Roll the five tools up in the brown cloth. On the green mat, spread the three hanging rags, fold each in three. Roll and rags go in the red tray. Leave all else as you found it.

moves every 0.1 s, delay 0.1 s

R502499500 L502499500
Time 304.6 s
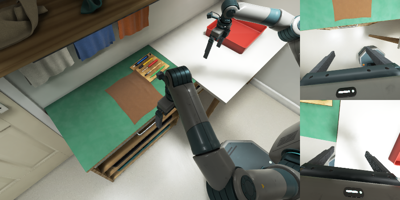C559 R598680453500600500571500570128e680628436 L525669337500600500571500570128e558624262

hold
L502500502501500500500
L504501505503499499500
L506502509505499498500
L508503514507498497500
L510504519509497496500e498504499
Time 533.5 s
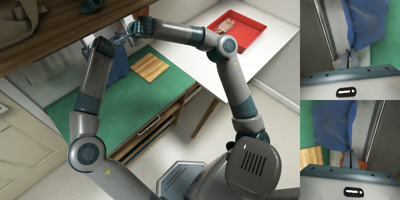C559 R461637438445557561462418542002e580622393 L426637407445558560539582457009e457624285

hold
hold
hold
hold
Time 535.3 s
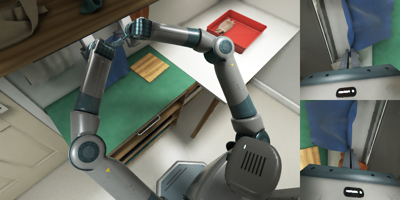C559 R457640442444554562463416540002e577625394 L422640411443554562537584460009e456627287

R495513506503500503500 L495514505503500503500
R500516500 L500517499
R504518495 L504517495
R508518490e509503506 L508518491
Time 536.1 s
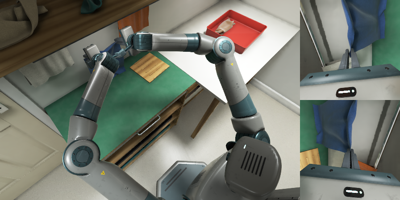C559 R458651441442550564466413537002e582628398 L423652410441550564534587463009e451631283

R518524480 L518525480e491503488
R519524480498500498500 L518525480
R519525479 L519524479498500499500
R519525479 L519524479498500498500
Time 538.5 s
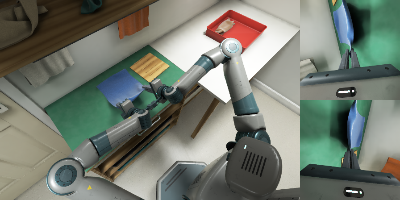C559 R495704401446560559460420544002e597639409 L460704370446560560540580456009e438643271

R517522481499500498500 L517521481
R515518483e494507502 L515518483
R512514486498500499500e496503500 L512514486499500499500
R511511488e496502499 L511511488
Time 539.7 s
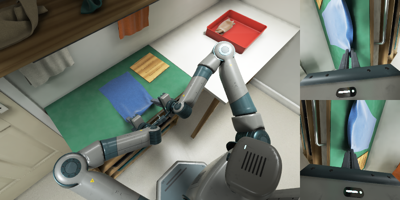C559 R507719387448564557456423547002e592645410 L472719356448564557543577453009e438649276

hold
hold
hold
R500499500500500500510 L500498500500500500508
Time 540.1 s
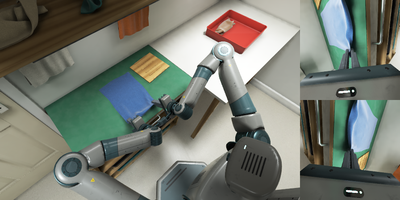C559 R508720386449564557456423547002e591645410 L473720355449565557544576452009e438649277

R499498500499500500520 L500497500501500501514
R499497501 L500496500500499500500
R499496500498501499503 L501496499499499499503
R502497497497501497500 L503497497497500497500
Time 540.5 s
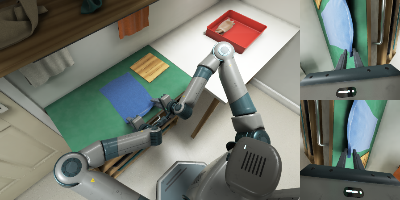C559 R508720387449565556456424548022e592645410 L473720355449564557543576452023e438649277

R505498493495500496503 L505498494495500496503
R507499491493500494500 L507499491494500495500
R509499490492500493500 L509499490493500493500
R510500489491500492500 L511500489491500492500
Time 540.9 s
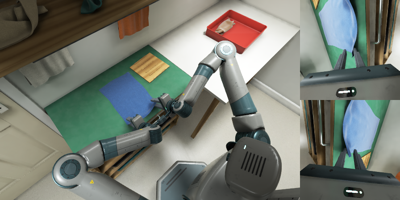C559 R509719385452570553453428552028e593643410 L474719354451569553547572449029e438647275

R511500487490500491504 L511500488489500490504
R511498487488500489500 L511498488488500489500
R511495488487500488500 L510495488487500488500
R508490491486500488500e511489498 L508491491487500488500
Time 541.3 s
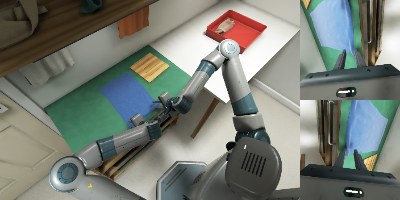C559 R512719382460580544446440560032e596641409 L478719350459580544554560441033e438645273

R505486494486500488503 L505487494486500487503
R502483497486500488500 L503484498486500487500
R500484499485500487500 L500484500486500487500
R498488502485500487500 L499487502486500487500
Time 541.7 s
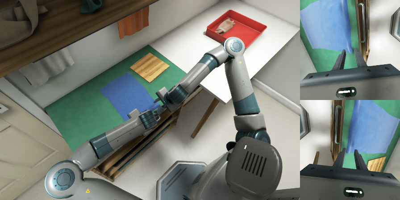C559 R514715379473591530439459568035e599637409 L479716348472591530562541433036e438642270

R496491503485500487500 L497490503486500486500e501503505
R495494505485500487500 L496493505485500486500
R494495506486500487500 L495495506486500487500
R495496505488500489500 L495496506488500489500
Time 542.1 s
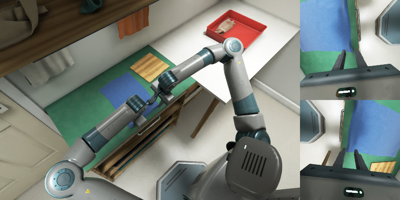C559 R513712381488598513434483573035e597638409 L478712349488598513567518428036e438643271

R496497504491500491500 L497497505491500491500
R498498502494500495500 L498497502
hold
hold
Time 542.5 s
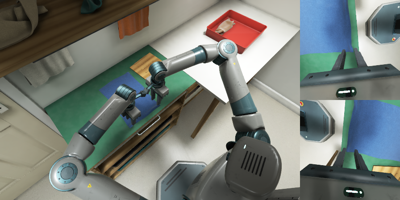C559 R511711382500600500433500574035e592641409 L477711351500600501568501426036e438645274

R501499499 L501499499500500500500
hold
hold
R500503500 L499504500
R499508500501500500497 L498509501500500500497
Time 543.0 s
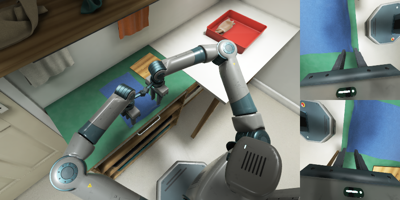C559 R511711382500600499433501574035e592641409 L477711351500600501568500426036e438646275

R498515501e495506501 L496516503
R497520502e494507501 L496520504499501500500
R497522502e494510502 L496522504
R497521502 L497522503
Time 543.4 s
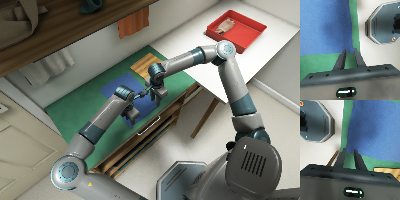C559 R511716383500600500433500574032e591643409 L476716352500600500567500426033e438648276

R499517501 L498518502
R500513500 L499514501
R500509500 L500510500
R500506499 L500506499
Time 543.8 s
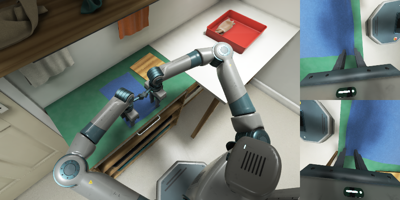C559 R510722384500600500433500574032e590646410 L475723353500600499567499426033e437653277

R500503499 L500503499
hold
hold
L501499499500500500497
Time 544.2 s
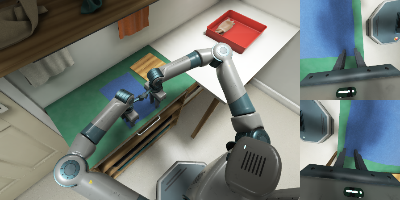C559 R510724384500600500433500574032e590647410 L475724353500600500567500426033e437654277

hold
hold
R501499499501499500497
R501499499501499500509
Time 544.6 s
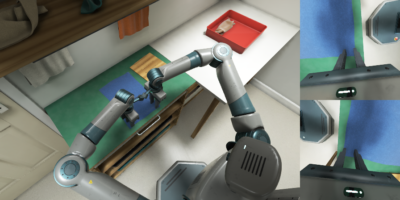C559 R510724384500600500433500574032e590647410 L475724353500600500567500426030e437654277

hold
R500499500500500500500 L500499500500500500503
hold
hold
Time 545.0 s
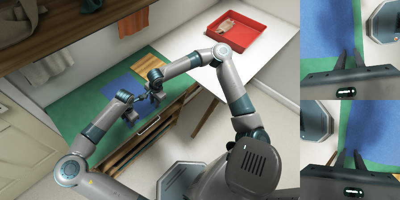C559 R510724384500600501432500574031e590647410 L475724353500600500567500426033e437654277

L501500499500500500497
R501499499
hold
L501500499
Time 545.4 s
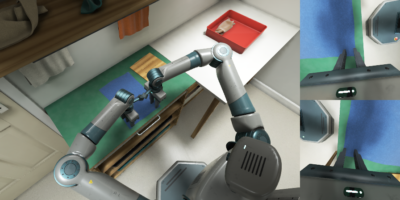C559 R510724384500600501433500574031e590647410 L475724353500600499567499426030e437654277

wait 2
R501500499
R501501499 L501501499500500500503
R500503499 L501502499
R500503499
R500504500
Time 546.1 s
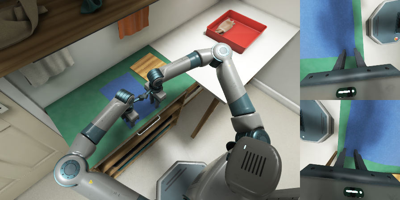C559 R510725384500600501433500574031e590647411 L475724353500600500567500426033e437654277

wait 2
R500503500 L501502499500500500500
R500502500500500500496 L501502499500500500495
L500503500
R499502501500500501494 L499502501500500500495
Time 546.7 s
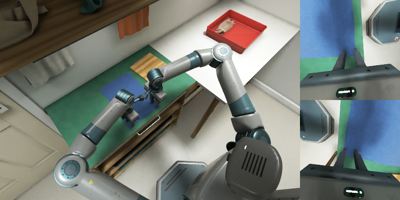C559 R510725384500600500432500574028e589648411 L475724353500600500567500426028e437654277

R498502502 L498502502
R498503503501500500495 L498502502500500500494
R497502503 L498502502
R497502503501500500495 L497502502500500500495
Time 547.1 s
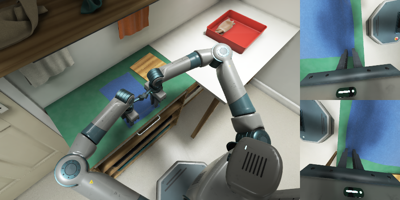C559 R510725384500600500432500574018e589648411 L475724353500600499567500426018e437654278

R497503503 L497502503
R497502503500501501493 L497502503500499500493
R497502504500501501493 L497502503501499500494
R497502504 L497502503501500500495
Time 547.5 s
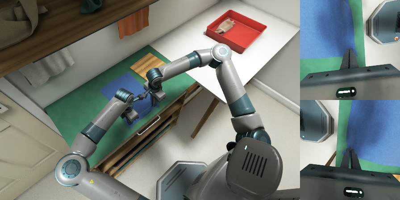C559 R509725385501600500432500574007e589648411 L474724354500600499567499426003e437654278

R497502504 L497502503
L497503502
hold
L498502501
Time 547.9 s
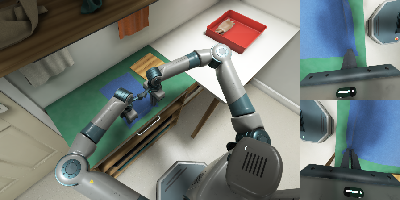C559 R508725385500600500433500574007e589649411 L473725355500600500567499426000e437655278

hold
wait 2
R499502502501500500504 L498502501500499501510
R499501502501500501517 L498501501500499501520
R499500501 L499500500
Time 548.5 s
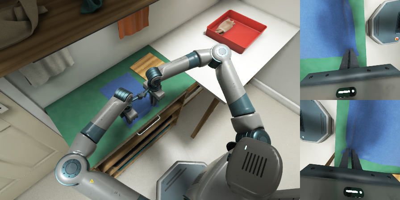C559 R508725386500600500433500574023e588649411 L473724355500600499567500426019e437655278

R500499500501500501519 L499499499501499500522
R500499501 L499499500
R500498501501500500509 L499499500501500500511
R499498501
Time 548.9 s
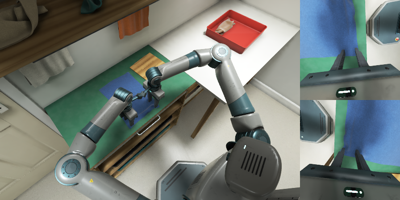C559 R508724386500600501433499574052e589648411 L472724355500600500568500426053e437654278

L500498500
hold
R500499500
hold
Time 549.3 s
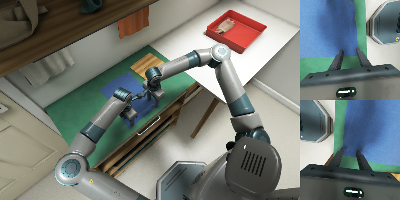C559 R507724387500600501433499574052e588648410 L472724355500600500567500426053e437654278

hold
hold
hold
L500499500
R500500500
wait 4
R501501499 L500501499
R501502499 L500503499
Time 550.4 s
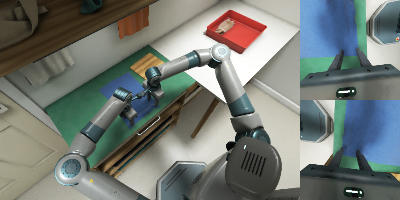C559 R507724387500600501433499574052e588648410 L472724356500600500567500426053e437654278

R501504499 L500504499
L500504499
L500505499
L500504499
hold
